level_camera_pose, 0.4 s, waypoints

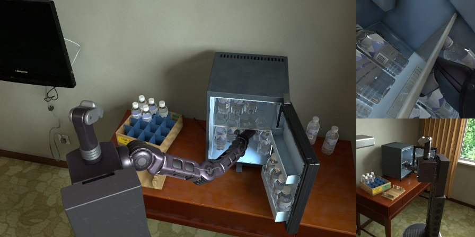R 297 1212 1351, -16 -3 99, 99 0 16, 25, tips 12 20 104, 19 58 105, 5 56 105, -8 33 52, -17 33 47. Base. Camera 1425, -2 66 75, 100 3 0
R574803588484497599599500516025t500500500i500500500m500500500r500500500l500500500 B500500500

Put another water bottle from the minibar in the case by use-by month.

R574802574483496599599500517010t502518495i500491498m500490496r500500497l500500497
